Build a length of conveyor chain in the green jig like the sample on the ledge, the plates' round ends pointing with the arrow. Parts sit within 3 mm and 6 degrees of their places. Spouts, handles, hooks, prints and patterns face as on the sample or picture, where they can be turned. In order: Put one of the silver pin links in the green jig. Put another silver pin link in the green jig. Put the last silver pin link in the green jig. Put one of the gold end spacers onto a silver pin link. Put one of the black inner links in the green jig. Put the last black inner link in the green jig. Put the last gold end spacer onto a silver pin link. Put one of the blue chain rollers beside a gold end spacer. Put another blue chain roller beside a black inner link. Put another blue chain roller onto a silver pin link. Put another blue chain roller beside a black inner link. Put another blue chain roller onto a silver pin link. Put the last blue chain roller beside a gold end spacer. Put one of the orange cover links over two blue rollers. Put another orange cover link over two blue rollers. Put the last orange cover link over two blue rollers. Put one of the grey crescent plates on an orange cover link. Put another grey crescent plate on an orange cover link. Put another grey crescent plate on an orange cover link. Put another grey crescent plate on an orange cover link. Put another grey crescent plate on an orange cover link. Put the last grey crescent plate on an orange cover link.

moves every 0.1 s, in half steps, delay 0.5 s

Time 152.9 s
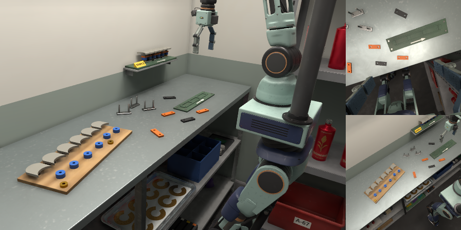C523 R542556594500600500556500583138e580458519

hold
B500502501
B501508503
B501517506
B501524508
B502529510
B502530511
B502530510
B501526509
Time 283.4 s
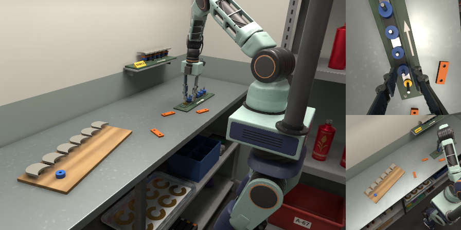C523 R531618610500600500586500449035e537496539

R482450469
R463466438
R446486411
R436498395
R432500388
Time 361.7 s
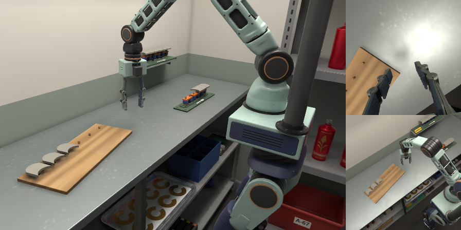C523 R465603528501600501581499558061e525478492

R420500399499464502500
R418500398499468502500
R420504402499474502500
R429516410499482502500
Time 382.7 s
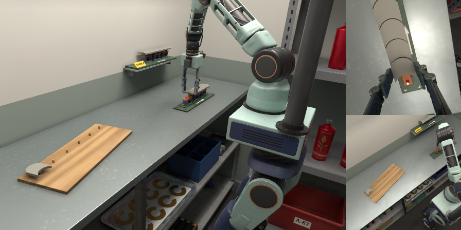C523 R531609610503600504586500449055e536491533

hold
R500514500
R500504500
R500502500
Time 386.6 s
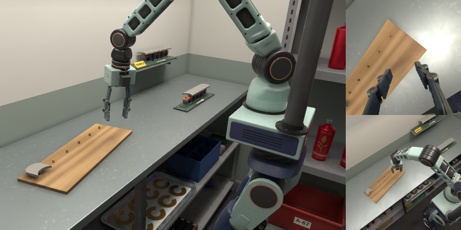C523 R453602497489599506579505561061e527476473

R426500395505468504500
R425500396505474504500
R427502400505478504500
R434518411503484503500
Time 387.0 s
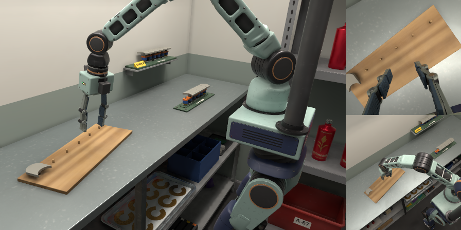C523 R437602474485599506560504580061e521484465

R446536427500490503500
R463550454500494503500
R481550476
R492538491
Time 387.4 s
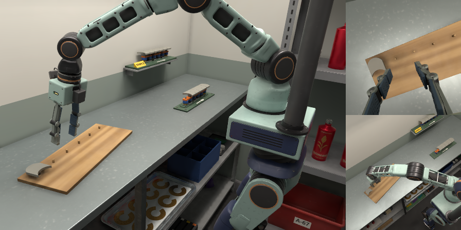C523 R422602451482598507540501592061e514496455

R495522496
R497508500
hold
hold
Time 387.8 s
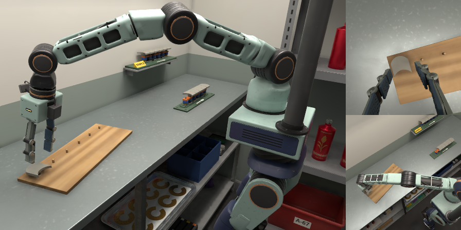C523 R411610435481598507531499595061e506516449

R500500500
R500502500
R500510500
R500518500
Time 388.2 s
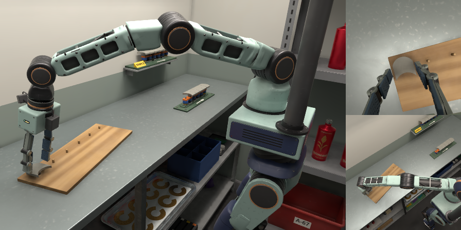C523 R410615433480598507531500595061e505520449

R499520502
R499514502
R500506500
hold
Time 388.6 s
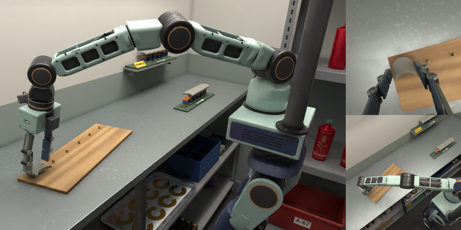C523 R410616433480598507531500595061e505520449

hold
R500500500500500500483
hold
hold
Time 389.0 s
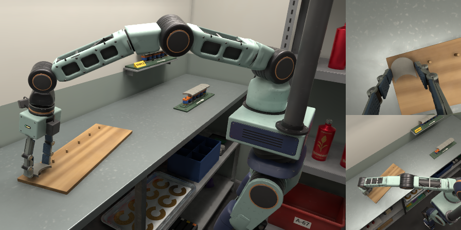C523 R410619434480598507531500595061e505522449

hold
hold
hold
R500492500
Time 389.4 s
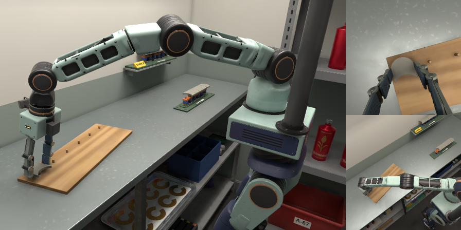C523 R410619434480598507531500595055e505522449

R500480500
R500466500
R503456503
R510438513500502500500
R521424528498506499500
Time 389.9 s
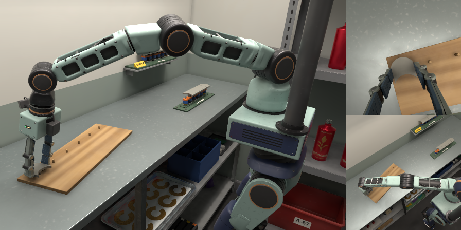C523 R410619434480598507531500595055e505522449

R541434555498510499500
R557460579498516496500
R568482596498522496500
R575494604497528495500
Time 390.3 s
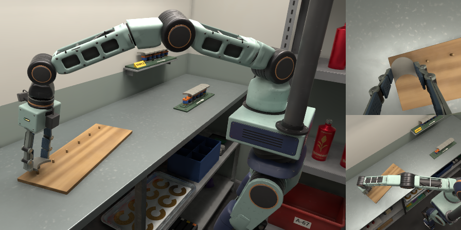C523 R410613434480598507531500595055e506518449

R579500605497534495500
R576502602497538495500
R576502605498538496500
R575502607498538496500e528464523
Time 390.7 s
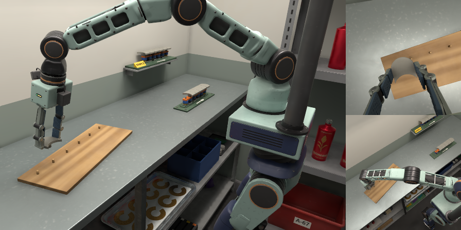C523 R417600445481598507538501593055e513500453

R576500605499540494500
R576500602499538494500
R575500604499538494500
R575500607500540497500
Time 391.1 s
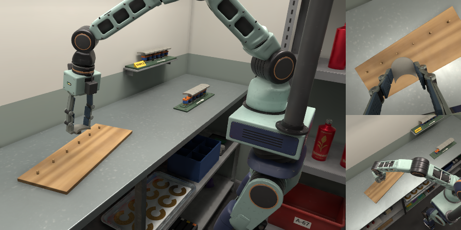C523 R433599468485599508559503581055e521485461

R576502605500540497500
R575500601501538496500
R575500604501538496500
R574500605503538497500
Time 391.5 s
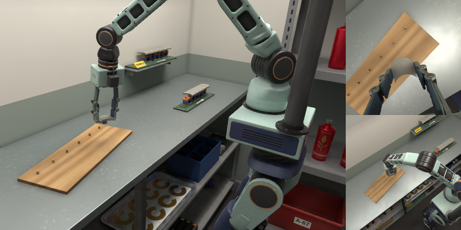C523 R452599494491599510582502557055e528476469

R574500605503538497500
R575500604503538497500
R575500604504538498500
R575500604504538498500
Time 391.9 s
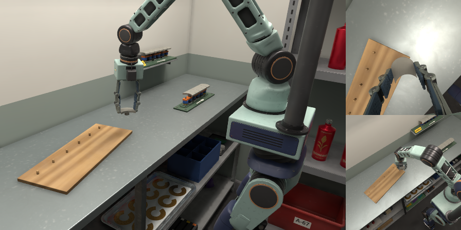C523 R466599514495599512594500534055e530473475

R575500604504538498500
R575500604506538499500
R575500607507538498500
R573500603506534499500
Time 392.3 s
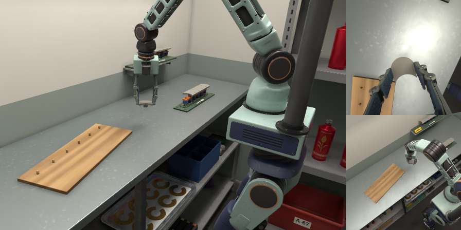C523 R482599537501599513600498505055e532472483

R575500604506530499500e492520550
R575500604506524499500
R567500595506518499500
R561500587503512500500
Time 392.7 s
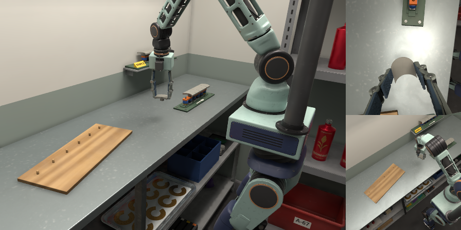C523 R498599561506599515597498476055e531474492

R547510565503506500500
R531522544
R513524521
R505518507
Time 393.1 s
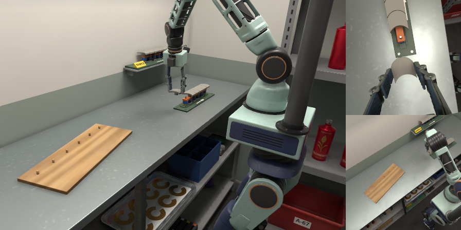C523 R516599586510598517588499453055e530479507

R500508500
R500502500
hold
hold
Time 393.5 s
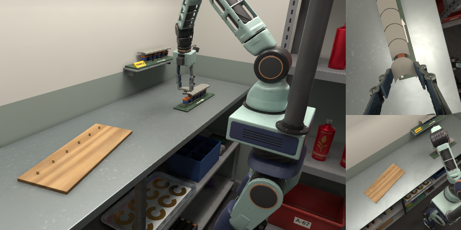C523 R524601599511598517586499450055e530482515

R502508501497502500500
R500514503496504502500
R502516504
R500514503497502500500
R500512500
